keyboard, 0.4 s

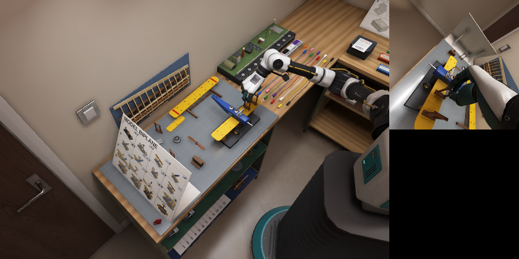R 221 1039 887, -15 99 6, -71 -7 -70, 1, tips 15 38 124, 23 54 125, 6 54 125, -10 43 56, -22 42 51. Base. Camera 2071, -3 82 57, 100 4 0

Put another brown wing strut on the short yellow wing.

> f6 x1
